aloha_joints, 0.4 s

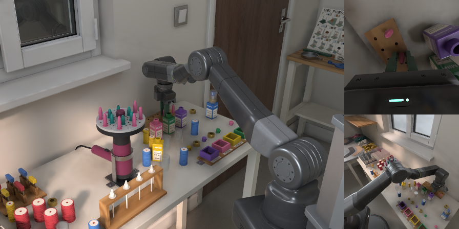R joints -20 75 28 0 77 -85, 783 190 33, 0 0 -100, -97 -25 0, 21. Torso joints 424. Base. Camera -715 583 831, 85 -24 -46, -26 -96 2
[-0.344, 1.306, 0.485, -0.001, 1.348, -1.478, 0.19, 0.424, 0.000, 0.000, 0.000]

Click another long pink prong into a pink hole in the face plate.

[-0.344, 1.304, 0.490, -0.002, 1.346, -1.478, 0.00, 0.424, 0.000, 0.000, 0.000]
